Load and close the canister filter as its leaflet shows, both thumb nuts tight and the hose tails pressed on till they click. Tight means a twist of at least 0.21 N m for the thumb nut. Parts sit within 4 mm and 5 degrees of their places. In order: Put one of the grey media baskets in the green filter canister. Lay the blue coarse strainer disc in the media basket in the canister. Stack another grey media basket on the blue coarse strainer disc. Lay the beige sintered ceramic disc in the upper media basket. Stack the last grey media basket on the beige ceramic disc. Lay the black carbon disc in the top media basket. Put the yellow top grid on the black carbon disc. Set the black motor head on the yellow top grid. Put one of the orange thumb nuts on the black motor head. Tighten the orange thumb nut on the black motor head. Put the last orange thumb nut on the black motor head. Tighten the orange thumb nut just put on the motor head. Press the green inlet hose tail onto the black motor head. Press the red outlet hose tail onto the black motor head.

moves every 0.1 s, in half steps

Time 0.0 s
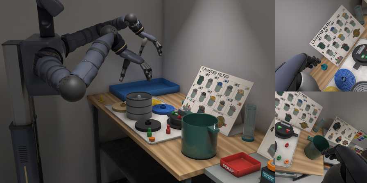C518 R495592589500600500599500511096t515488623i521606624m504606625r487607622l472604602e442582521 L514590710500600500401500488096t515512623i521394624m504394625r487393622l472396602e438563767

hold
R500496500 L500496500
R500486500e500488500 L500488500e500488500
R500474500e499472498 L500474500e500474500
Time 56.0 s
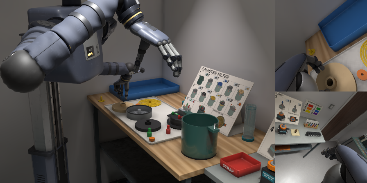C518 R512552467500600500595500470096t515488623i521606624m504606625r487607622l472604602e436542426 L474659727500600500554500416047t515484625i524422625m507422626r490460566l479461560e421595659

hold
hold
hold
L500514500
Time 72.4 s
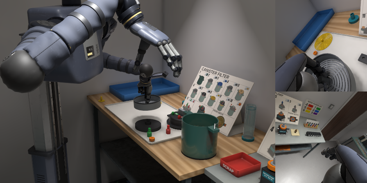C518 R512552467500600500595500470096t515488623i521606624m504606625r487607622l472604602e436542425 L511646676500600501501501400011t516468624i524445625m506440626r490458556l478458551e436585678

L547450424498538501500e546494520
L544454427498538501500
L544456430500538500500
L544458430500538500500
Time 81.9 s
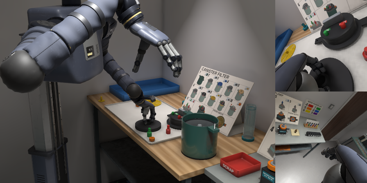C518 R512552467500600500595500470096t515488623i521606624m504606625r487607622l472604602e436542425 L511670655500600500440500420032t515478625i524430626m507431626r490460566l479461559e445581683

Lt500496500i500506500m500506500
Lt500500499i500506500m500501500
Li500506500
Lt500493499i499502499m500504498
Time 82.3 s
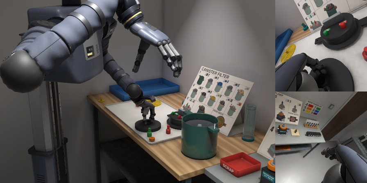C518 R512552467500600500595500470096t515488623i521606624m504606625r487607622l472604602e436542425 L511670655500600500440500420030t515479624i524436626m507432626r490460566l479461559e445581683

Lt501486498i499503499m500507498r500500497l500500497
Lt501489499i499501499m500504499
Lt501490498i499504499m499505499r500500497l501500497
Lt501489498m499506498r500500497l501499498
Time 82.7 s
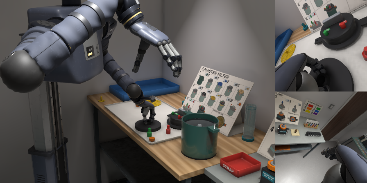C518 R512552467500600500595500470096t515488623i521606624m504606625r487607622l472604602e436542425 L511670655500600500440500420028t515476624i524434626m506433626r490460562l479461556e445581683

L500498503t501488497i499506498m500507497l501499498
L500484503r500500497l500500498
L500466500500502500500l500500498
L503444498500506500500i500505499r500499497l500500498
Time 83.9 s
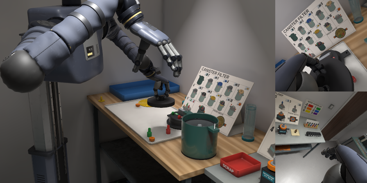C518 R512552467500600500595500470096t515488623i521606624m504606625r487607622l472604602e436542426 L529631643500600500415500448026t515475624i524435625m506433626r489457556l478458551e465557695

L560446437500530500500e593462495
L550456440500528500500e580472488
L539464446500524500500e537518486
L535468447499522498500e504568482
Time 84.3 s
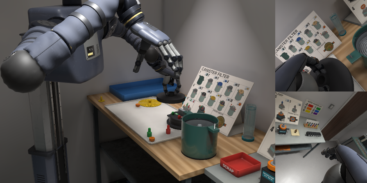C518 R512552466500600500595500470096t515488623i521606624m504606625r487607622l472604602e436542425 L539622630499600501406500466026t515475624i524435625m506433626r489457556l478458551e480554693

L538466435497528500500e508592471
L541464422499534498500
L546468413499536498500
L549474410500536500500
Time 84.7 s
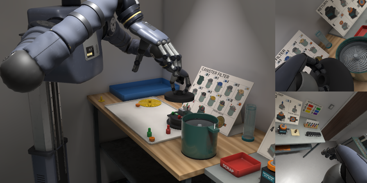C518 R512552467500600500595500470096t515488623i521606624m504606625r487607622l472604602e436542426 L548615614500600500400500490026t515475624i524435625m506433626r489457556l478458551e485573685

L553484409499534498500
L556492413499532498500
L558506419499530498500
L557520427499526498500
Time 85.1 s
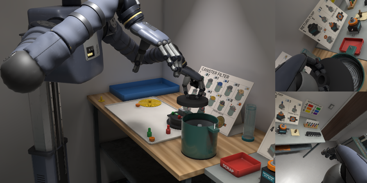C518 R512552467500600500595500470096t515488623i521606624m504606625r487607622l472604602e436542426 L561616595500600501401500514026t515475624i524435625m506433626r489457556l478458551e498585670

L545536444499520498500
L533544461499514498500
L518540481499510498500
L505526496
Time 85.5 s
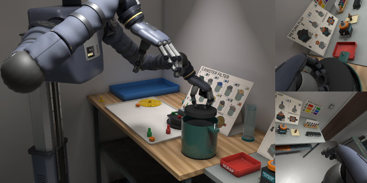C518 R512552466500600500595500470096t515488623i521606624m504606625r487607622l472604602e436542426 L567624587500600501403500524026t515475624i524435625m506433626r489457556l478458551e502590662

L500512503
L498502501
hold
hold
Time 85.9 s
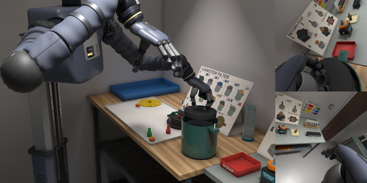C518 R512552467500600500595500470096t515488623i521606624m504606625r487607622l472604602e436542426 L567625588500600500403500524026t515475624i524435625m506433626r489457556l478458551e501590662

L500514500
L502530499
L499548498
L500558500
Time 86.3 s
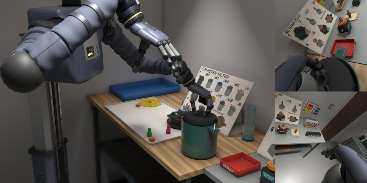C518 R512552467500600500595500470096t515488623i521606624m504606625r487607622l472604602e436542426 L567633587500600500403500524026t515475624i524435625m506433626r489457556l478458551e499592661

L500562500
L499558498
L497546500
L500530500
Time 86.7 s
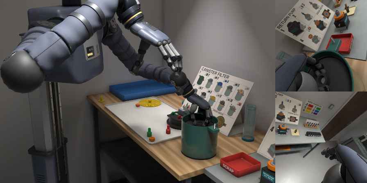C518 R512552467500600500595500470096t515488623i521606624m504606625r487607622l472604602e436542426 L567645587500600500403500524026t515475624i524435625m506433626r489457556l478458551e496596659

L500518500
L498512501
L498506501
L500502500
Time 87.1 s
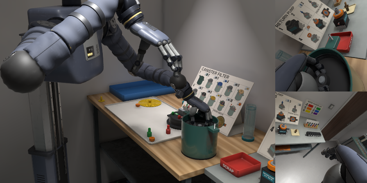C518 R512552467500600500595500470096t515488623i521606624m504606625r487607622l472604602e436542426 L567647587500600500403500524026t515475624i524435625m506433626r489457556l478458551e495597659

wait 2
Lt501488497i498505498m500508497
Lt500496499i499502499m500503499
Lt500501500i500499500m500499500
Lt500502500i501498500m500498500
Lt500503500i501497500m500496500
Lt500504500i500496500m500496500
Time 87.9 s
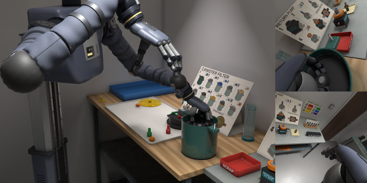C518 R512552467500600500595500470096t515488623i521606624m504606625r487607622l472604602e436542426 L567647587500600500403500524033t515479624i525432625m506430626r489457556l478458551e495597659

Lt500506500i500491500m500492500r500500503l501502504
Lt500504500i499492500m500494500r500501503l500501503
Lr501502506l501502505
Lr500501503l500500503
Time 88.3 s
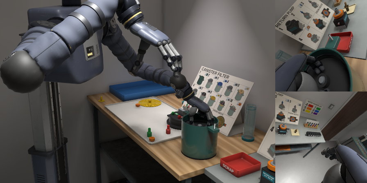C518 R512552467500600500595500470096t515488623i521606624m504606625r487607622l472604602e436542426 L567647587500600500403500524045t515483624i524424625m506423626r490459561l478460555e495597659

Lr500500502l500500503
Lr500500502l500500502
L500496500
L500482500r500500502l501500501e508488507
L498462501t500496500i500504500m500505499r500501503l501501502
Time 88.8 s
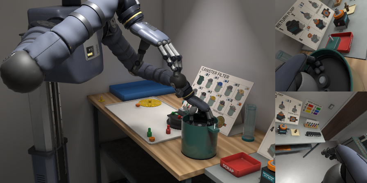C518 R512552467500600500595500470096t515488623i521606624m504606625r487607622l472604602e436542426 L567646587500600500403500524046t515484624i524423625m506423626r490459563l478460558e496596659

L497440510500494500500t500495500
L493422521500486500500t500495500i500504500m500505500
L487420546500480500500t500496500i500504500m500504500
L480432572500476500500t500496500i500504500m500504500
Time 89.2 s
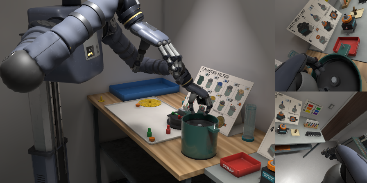C518 R512552466500600500595500470096t515488623i521606624m504606625r487607622l472604602e436542426 L566630592501600500401501515035t515478624i524428625m506429625r490460566l479461560e497591664

L472452591500472503500t500501500i500499500m500501500
L468470602500468503500t500495499i500502500m500502500r500499499l500499499
L467486607500466500500t500498500m500501500r500499500l500499500
L467494607500466500500t500496500i500502500m500502500e453426570
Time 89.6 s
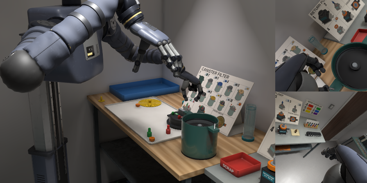C518 R512552467500600500596500470096t515488623i521606624m504606625r487607622l472604602e436542426 L559623614500600500400500492028t515475624i524431625m506432625r490460565l479461559e488580679

L469502606501466502500t500500501m500500501r500500501e458416563
L469506603501464502500e464410554
L473510592501466502500t500501500m500499500e476406544
L475510578500470500500e479426529
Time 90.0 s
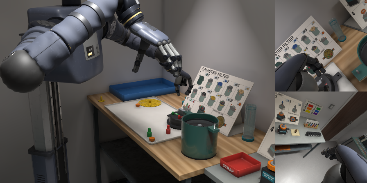C518 R512552467500600500596500470096t515488623i521606624m504606625r487607622l472604602e436542426 L552624636500600500406500466028t515475625i524432625m506432626r490460566l478460560e480560691

L477512574500472500500e451486516
L473516585501468502500e421534506
L468520599503462500500e413542500
L468522602503460500500e423532497
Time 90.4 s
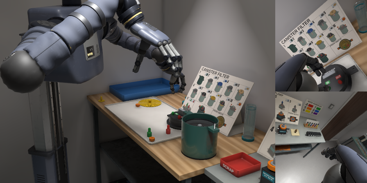C518 R512552466500600500595500470096t515488623i521606624m504606625r487607622l472604602e436542425 L546627654500600499417500444028t515475624i524432625m506431625r490460566l479460560e465562693

L470522600503462500500e434524494
L472524596501462502500e444520493
L472526594500462500500e453518492
L473526595502462499500e455528485
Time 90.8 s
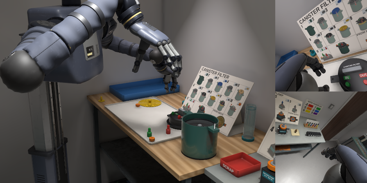C518 R512552467500600500595500470096t515488623i521606624m504606625r487607622l472604602e436542426 L540632675500600499437499423028t515475624i524432625m506431625r490460566l479460560e452567691

L472528596502462499500e456542476
L470530598500462500500e466538476
L470532598501462502500e478524485
L471532599501462502500e490516490
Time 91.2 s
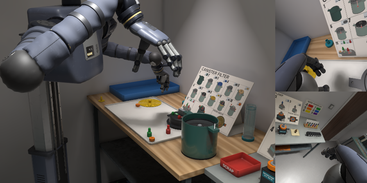C518 R512552467500600500595500470096t515488623i521606624m504606625r487607622l472604602e436542426 L533639697500600499461499408028t515475624i524432625m506431625r490460566l479460560e445574687

L471534599502462499500e497514492
L471536599502464499500
L470538600501464502500
L470538600501466502500
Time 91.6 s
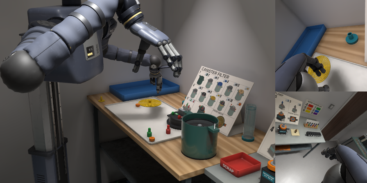C518 R512552467500600500595500470096t515488623i521606624m504606625r487607622l472604602e436542425 L526647719499600499489499401028t515475624i524432625m506431625r490460566l479460560e445578685

L471538599502468499500e524510499
L470540598502470499500e533508500
L472542594503474500500
L476542583501478502500
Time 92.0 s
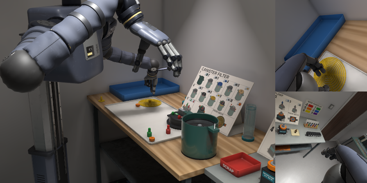C518 R512552467500600500595500470096t515488623i521606624m504606625r487607622l472604602e436542425 L519656740500600500511500401028t515475624i524432625m506431625r490460566l479460560e452580685

L482536565500482500500
L489526541502488499500
L495518522503494500500
hold
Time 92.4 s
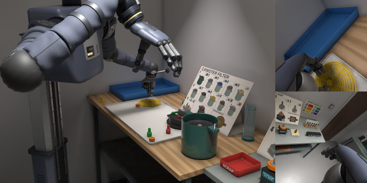C518 R512552467500600500595500470096t515488623i521606624m504606625r487607622l472604602e436542425 L516663750500600500521500402028t515475624i524432625m506431625r490460566l479460560e460583683

hold
L500500500
hold
L500500500
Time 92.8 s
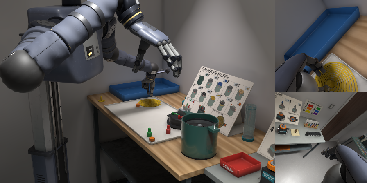C518 R512552467500600500595500470096t515488623i521606624m504606625r487607622l472604602e436542426 L516663751500600500521500402028t515475624i524432625m506431625r490460566l479460560e460583683

L500504500
L499516498
L498530497
L496540498
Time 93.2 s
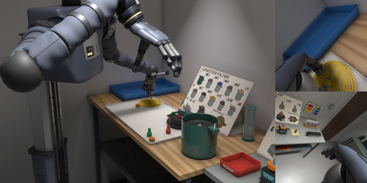C518 R512552467500600500595500470096t515488623i521606624m504606625r487607622l472604602e436542426 L516666750499600500521500402028t515475624i524432625m506431625r490460566l479460560e462584682

L499544498499500498500t500495500i500504500m500505500
L500534500
L500522500t500495500i500504500m500505500
Lt500496500i500504500m500505500
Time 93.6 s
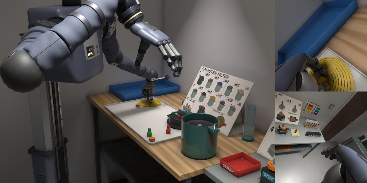C518 R512552467500600500595500470096t515488623i521606624m504606625r487607622l472604602e436542426 L516674750500600499521499402019t515470624i524435625m506436625r490460566l479460560e466588679

Lt500496500i500504500m500505500
Lt500496500i500504500m500505500
L500500500t500496500i500504500m500506500
Lt500501500i500504500m500501499
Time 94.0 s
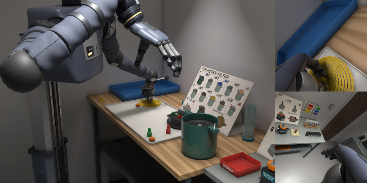C518 R512552467500600500595500470096t515488623i521606624m504606625r487607622l472604602e436542426 L516674750500600500521500402011t515467625i524440625m507441626r490460566l479460560e466588679

Li500505500m500500499
Li500505500
Li500505500
Lt500498500i500504500
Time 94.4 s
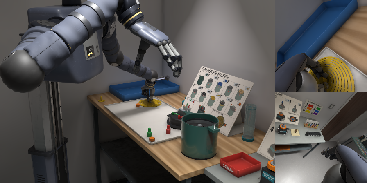C518 R512552467500600500595500470096t515488623i521606624m504606625r487607622l472604602e436542426 L516674750500600500521500402011t515469625i524446626m507441625r490460566l479460560e466588679

Lt500493498i499501499m500503499r500500499l500500499
L500496500i499501499r500500497l500500498
L500482500t501493498l501500497
L502462496500502500500t501493498i499503498m499504498r500500497
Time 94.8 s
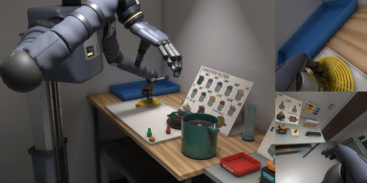C518 R512552467500600500595500470096t515488623i521606624m504606625r487607622l472604602e436542426 L516673750500600500521500402008t515467624i524446625m507441625r490460564l479460558e465587680

L507444479500508500500i499504498r500500497l501499498
L512434457500516500500t500493498r500500497l500500498e436466525
L518434435500524500500t500492498m500505498r500500497l500500498e436464522
L524440420500528500500t500491498i499504499r500500497l500500498
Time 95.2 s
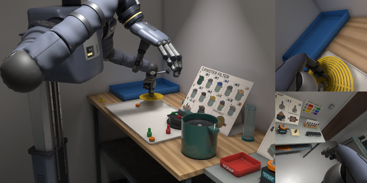C518 R512552467500600500595500470096t515488623i521606624m504606625r487607622l472604602e436542426 L518659742500600500510500401007t515466624i523446625m506441625r490460560l479460555e453581684

L527446412500530500500t500490497m500506498l500499498
L528452409498532501500r500499498l500499498
L528458406498534501500i499505498r500499498l500499498e472480507
L530460405499534498500m500506497l500499498e481480508
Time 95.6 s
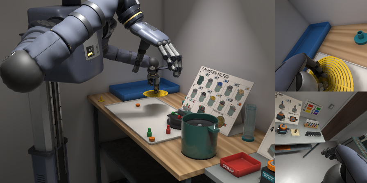C518 R512552467500600500595500470096t515488623i521606624m504606625r487607622l472604602e436542426 L525649722500600500486500401007t515466624i523446625m506441625r490459557l478459552e444576686

L530462405499536498500
L529464408498536501500i499504498r499499499
L528468409498536501500
L528470409500536500500i499503499r500498499e498510494
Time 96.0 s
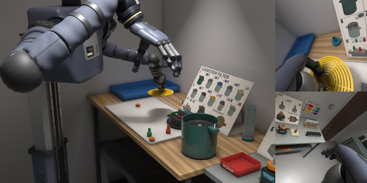C518 R512552467500600500595500470096t515488623i521606624m504606625r487607622l472604602e436542426 L531641702500600500460500408007t515466624i523447625m506441625r490458556l478458551e442573687

L527472412500538500500t500493498i500502499m500504498e501512494
L527474412497538500500r500499500e511498504
L526474413497536500500e519488511
L527476415500536500500m500505498e526488510
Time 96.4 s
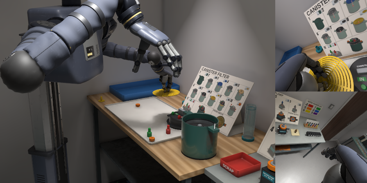C518 R512552467500600500595500470096t515488623i521606624m504606625r487607622l472604602e436542426 L537635683500600500436500423007t515466624i524446625m506441625r490457556l478458551e444574687

L527476415500536500500e533484512
L527478415498536501500
L526478413497536500500
L527478412499538498500
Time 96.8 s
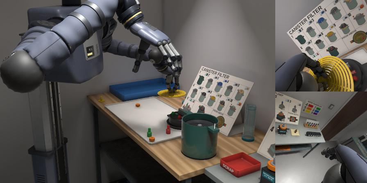C518 R512552467500600500595500470096t515488623i521606624m504606625r487607622l472604602e436542426 L543630664500600500418500443007t515466624i524446624m507441625r490457556l478458551e453571690

L527480412500538500500e560478511
L527480412500536500500t500492498m499506498e569474510
L528482409498536501500t500491497i499503499m499507497e575474505
L530484405497536500500t500490497
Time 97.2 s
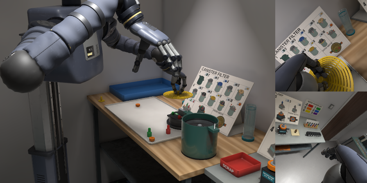C518 R512552467500600500595500470096t515488623i521606624m504606625r487607622l472604602e436542426 L549626644500600501405500468007t515466624i524446624m506441625r490457556l478458551e467566692

L530484405499536498500
L528484404500536500500
L532486401498536501500
L532490398497534500500
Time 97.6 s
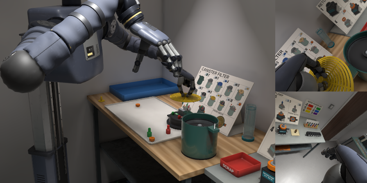C518 R512552467500600500595500470096t515488623i521606624m504606625r487607622l472604602e436542426 L556622623500600501400500495007t515466624i524446625m506441625r490457556l478458551e482570687

L531492397499534498500
L531496397499532498500t499493498i499502499m500506497
L532502398500530500500
L530512405500526500500t499492497
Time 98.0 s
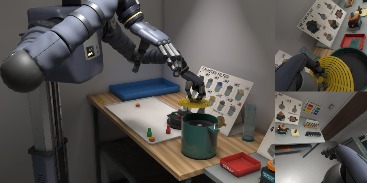C518 R512552467500600500595500470096t515488623i521606624m504606625r487607622l472604602e436542426 L563622601500600501402500519007t515466624i523446624m506441625r490457556l478458551e494585672

L525522422499522498500t500490497i500503499m500507497
L517530444497516500500
L509528470497510500500
L503520490
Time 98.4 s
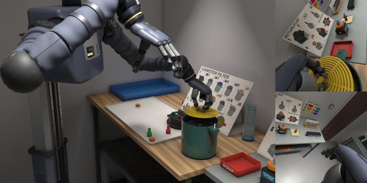C518 R512552466500600500595500470096t515488623i521606624m504606625r487607622l472604602e436542426 L568628588500600500405500532007t515466624i524447624m506441625r490457556l478458551e499591662

L499512498500502500500t500491498i499502500
Lt499494498i499501500m500505497
Lm500505498
hold
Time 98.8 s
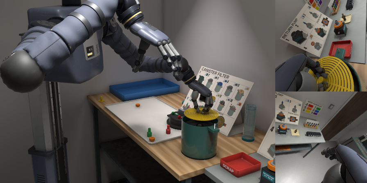C518 R512552467500600500595500470096t515488623i521606624m504606625r487607622l472604602e436542426 L567629588500600500405500533008t514466624i523446625m506441625r490457556l478458551e499592662

L498502501t500493498
L497510500
L495518497
L495522497
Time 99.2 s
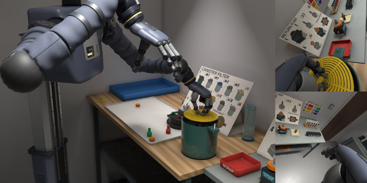C518 R512552467500600500595500470096t515488623i521606624m504606625r487607622l472604602e436542426 L567631587500600500405500532008t514466624i523446625m507441625r490457556l478458551e498592662

L498522497
L499524498
L498524501
L498526501
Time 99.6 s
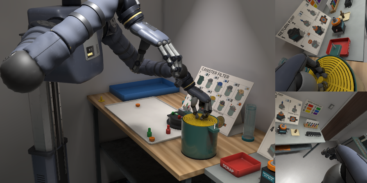C518 R512552466500600500595500470096t515488623i521606624m504606625r487607622l472604602e436542426 L567637587500600500405500532008t514466624i523446625m507441625r490457556l478458551e497594661

L500526500
L500522500
L500514500
L500506500
